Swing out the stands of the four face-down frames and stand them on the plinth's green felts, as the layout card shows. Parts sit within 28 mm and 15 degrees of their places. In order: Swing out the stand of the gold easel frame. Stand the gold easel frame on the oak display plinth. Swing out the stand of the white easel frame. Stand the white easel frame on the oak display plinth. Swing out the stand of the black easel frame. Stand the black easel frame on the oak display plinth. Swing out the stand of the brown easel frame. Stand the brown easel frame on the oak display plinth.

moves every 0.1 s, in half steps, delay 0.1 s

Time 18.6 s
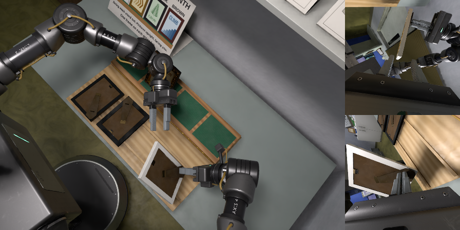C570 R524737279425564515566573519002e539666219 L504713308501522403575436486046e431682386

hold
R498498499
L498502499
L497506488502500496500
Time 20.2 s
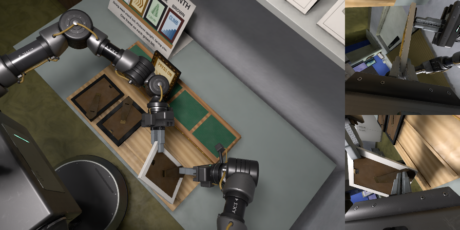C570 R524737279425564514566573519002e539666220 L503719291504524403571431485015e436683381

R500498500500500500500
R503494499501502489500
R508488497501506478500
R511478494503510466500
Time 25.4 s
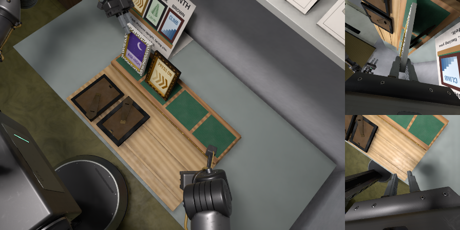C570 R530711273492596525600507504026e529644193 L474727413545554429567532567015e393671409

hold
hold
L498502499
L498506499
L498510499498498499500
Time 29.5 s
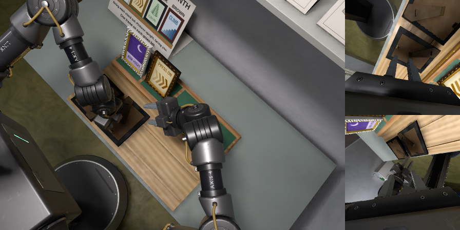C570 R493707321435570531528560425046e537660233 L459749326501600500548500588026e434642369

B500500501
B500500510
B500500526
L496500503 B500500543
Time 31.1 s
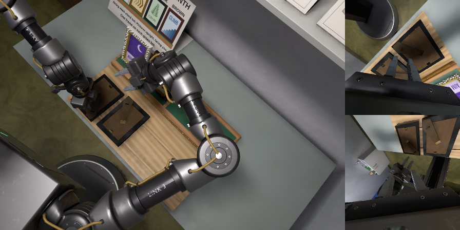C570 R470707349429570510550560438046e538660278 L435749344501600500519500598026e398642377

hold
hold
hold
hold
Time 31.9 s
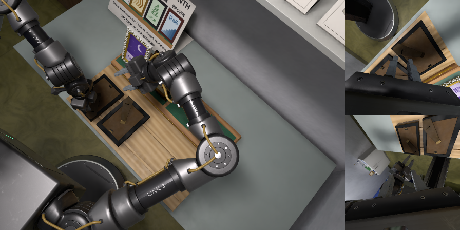C570 R470707349429570510550560438046e538660278 L435755343501600500519500598026e400647378

L497558497
L499552499500498500500
L499540499e516532501
L499528499500500500474e513516495
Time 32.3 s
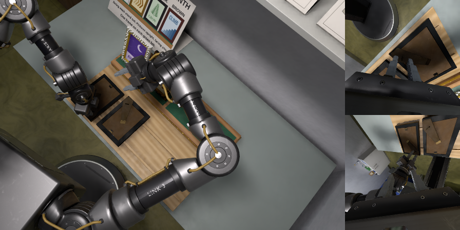C570 R470707349429570510550560438046e538660278 L434766343500600500518500598026e404656379

Le506508497
L499502499
hold
L500496500
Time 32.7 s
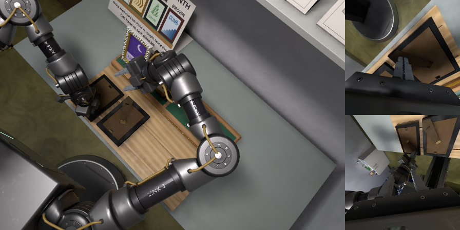C570 R470707349429570510550560438046e538660278 L434768343500600500518500598002e404657379

L500476500
L500452500500502500500
L493428502496516496500
L483414506491532489500
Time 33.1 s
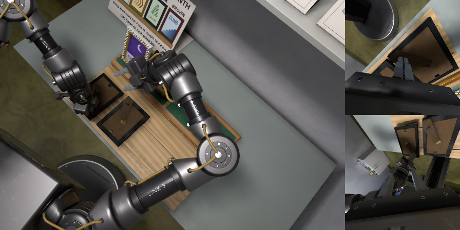C570 R470707349429569510550560438046e538660279 L434758343501600498523502597002e400650380

L474422514488546483500e404448536
L467440518484558479500e390466542
L470458521485562475500e386492547
L474466525488562472500e386510547
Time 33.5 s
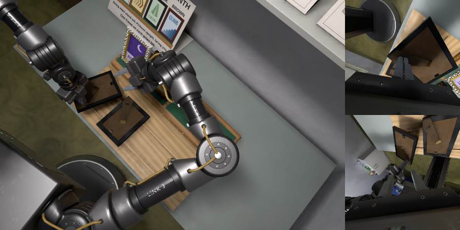C570 R469707349429570510550560438046e538660278 L428746346511598486556505583002e383643386

L480474528490560469500e392524539
L483480530492560468500e396528532
L488488533494560465500e408534526
L494494533494558462500e417538521
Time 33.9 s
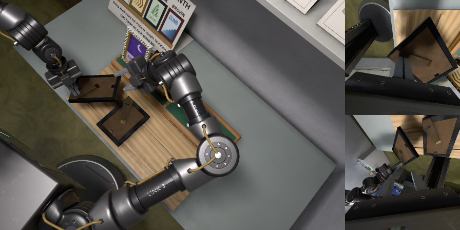C570 R470707349429570510550560438046e538660278 L424741353525592468589491544002e354649396

L503498532497554459500
L508502532500554456500
L515506531503552453500
L519510529504550452500
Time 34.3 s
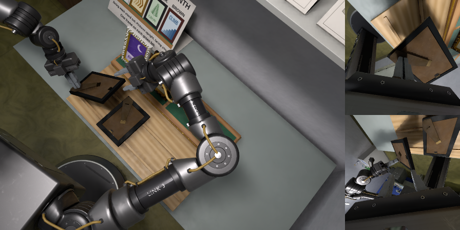C570 R470707349429570510550560438046e538660278 L426741360537581454592462506002e342659400

L526514527505548450500
L533514526505546450500e500542508
L538514521507540452500e510536507
L537512516507534454500
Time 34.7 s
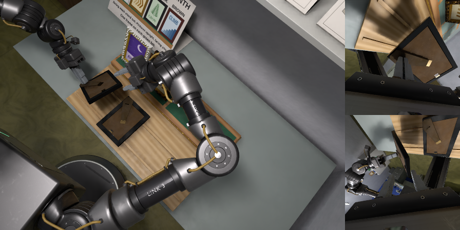C570 R470707349429570510550560438046e538660278 L432744366546568443569432475002e341668402

L529508510506524464500
L520504508505516474500
L510502504502508486500
hold
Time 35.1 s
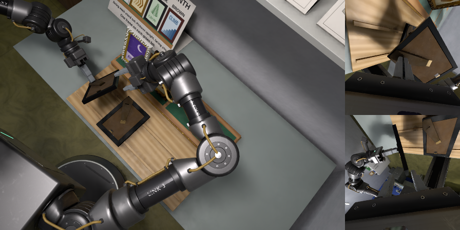C570 R470707349429570510550560438046e538660278 L437746367550560438551421464002e344673402

L500498500499500499500
hold
hold
R493510499501500501500
R484524499502500504500
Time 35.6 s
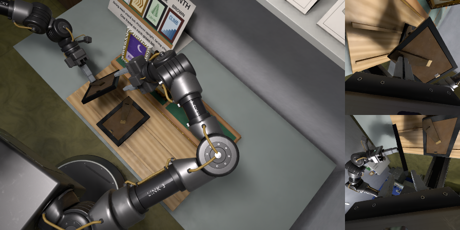C570 R469708349429569510550560438046e538661279 L437746367550560438550421465002e343673402

R475536501503502506500
R466542501504502507500
R462542503
R463538504
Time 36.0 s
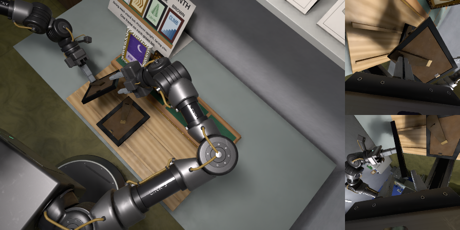C570 R462716350426566512547564439046e539669280 L437746367550560438551421465002e343673402

R469528504 L499498499
R480518504500500500460
R492508500500500500460
R499504499500500500460
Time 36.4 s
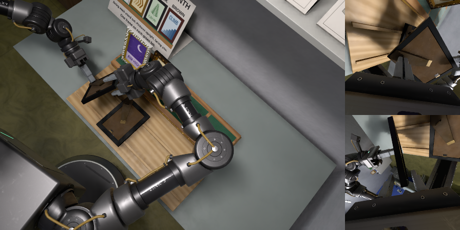C570 R458721351426566512547564439042e538672283 L437746367550560438550421465002e343673402

R501500499500500500460
R500498500500500500472
hold
L499498501500500500500
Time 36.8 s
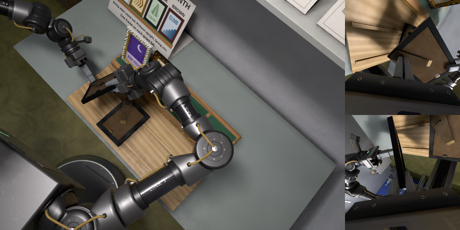C570 R458721350426566512547564439015e537672283 L437746367550560438550421465002e344673402

L496494504507502507500
L495486509518504516500
L493480510526506525500
R500500497500500500500 L492474512532506530500
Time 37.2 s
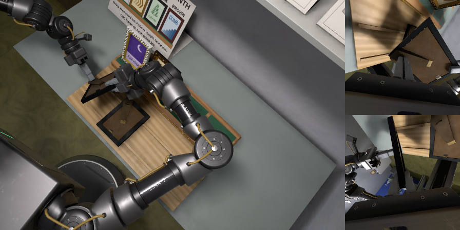C570 R458721351426566512547564439015e538672283 L436744369541572444558432454002e349664401

R500500497 L492470512534506534500
L493466513535508535500e581400457
L496466510537508534500
L499468507535508533500
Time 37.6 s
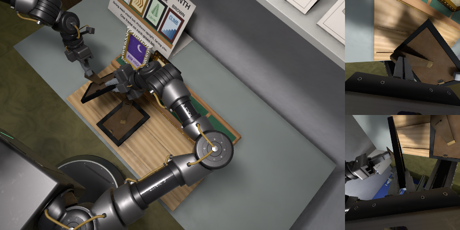C570 R458721351426566513547564439015e538672283 L435737372516592465569464437002e365643392

L500474506528506526500
L500482503519504518524
L499490501510502510500
L499496501
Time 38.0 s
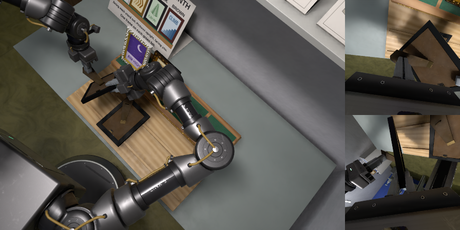C570 R458721350426566513547564439015e538672283 L435733372500598480571486431003e377634384

hold
hold
hold
hold
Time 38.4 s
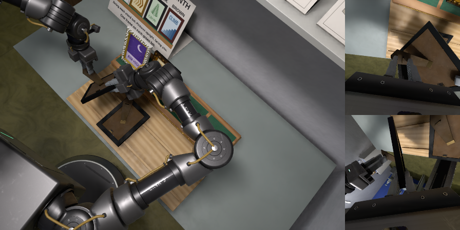C570 R458721350426567512547563439015e537672283 L435733373500598480570486431026e377634384

hold
hold
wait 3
L500500497
hold
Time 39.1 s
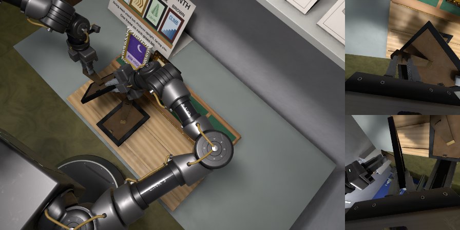C570 R458721350426566512547563439015e538672283 L435733372501598480570485431026e377634384

hold
hold
R518494484494508503500 L500480503
R538490465488516508500 L503462506500502500500
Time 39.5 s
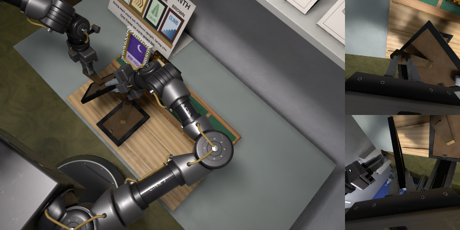C570 R459721349426566512545562436015e539672282 L435732373500598480570485431026e376633383

R562484445481524512500 L521458498503516497500
R580482435472532515500 L541470486508532494500
R592484433465538517500e536506391 L558498472511544494500
R595486438463540520500 L571524462511550494500
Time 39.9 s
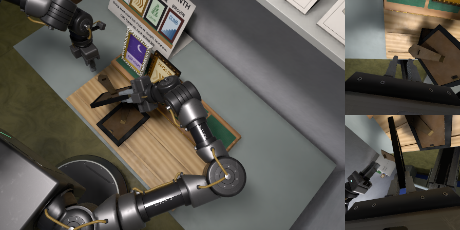C570 R475718336423562517523551417015e547674261 L442726370500599484554487417026e383629378

R597486448461546521500 L576546456511552494500e590516456
R596490458458548521500 L578556455511548494500e593524453
R592494468458548521500 L576560453511546494500e589536454
R587498477458548521500 L572562455510544495500e582554464
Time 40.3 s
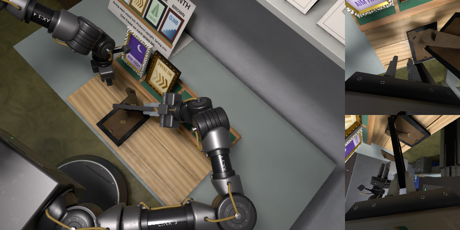C570 R496716327422556527484523404015e550677242 L459737360500600493519493402026e403635367

R584500488457550523500 L559560462508542497500e568562476
R581504498458550524500 L544550473508540497500e550556484
R578508507458552521500 L526534486507532498500e531540490
R578510516460550520500 L511518494504520498500e515522495
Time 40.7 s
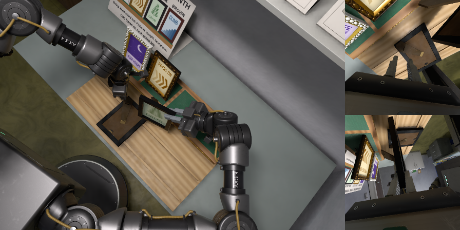C570 R514717325425554539448487416015e550679234 L469748354499600498490498401026e414646363

R589516534468540517500 L503506497504510498500e504510501
R598526550478528512500 L499502499501504499500
R594530563489514506500 L499502501
R579530565
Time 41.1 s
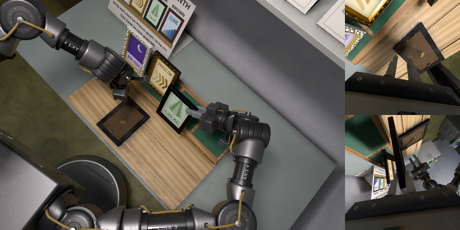C570 R535722334429554545433467433015e550677246 L470749353500600500485500401026e415648363

R556524555 L499500501
R534516537
R516506518
hold
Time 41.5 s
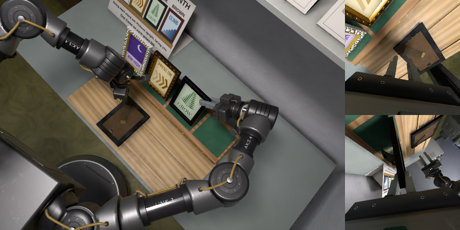C570 R543726343429554545433468433015e546674263 L470749354500600500485500401026e415648364

hold
hold
hold
hold
R496498502
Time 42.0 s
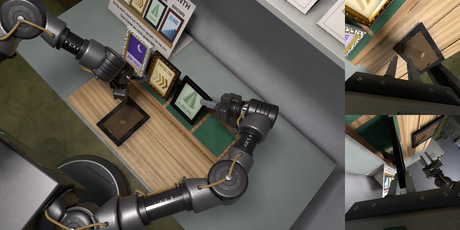C570 R544726343429554545433468433015e546674263 L470749354500600500485500401026e415648364

R496498502501500501500
hold
hold
R499502499 L499514499
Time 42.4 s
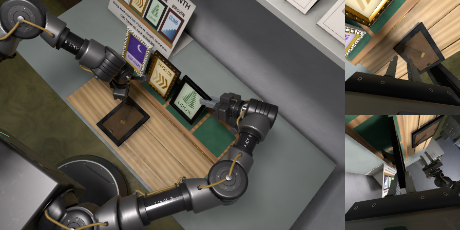C570 R543726343429554545433468433015e546675263 L470749354500600500485500401026e415648364

R499506499 L500528497e507532510
R500510500 L500546497e510550515
R501512501 L498556496501500501500e512552511
R500512500500500500500 L498558496e510552510
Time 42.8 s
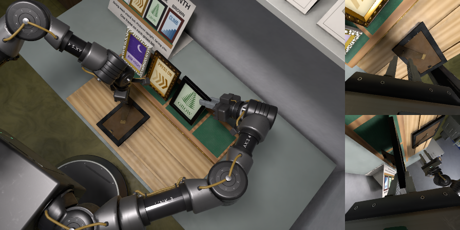C570 R543728343429554545433468433015e546676263 L470757353500600500485500401026e417657366

R499510499 L499552499e508556512
R500506497 L499540499
R499506499500500500531 L499526499501500499474
L499512499
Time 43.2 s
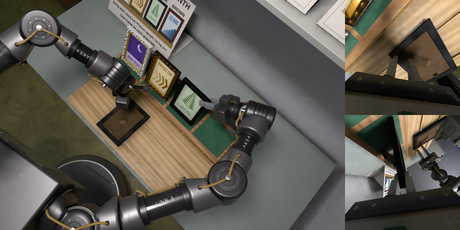C570 R544730343429554545433468433015e546677263 L470767353499600500485500401026e419666367

L500504500
hold
hold
hold
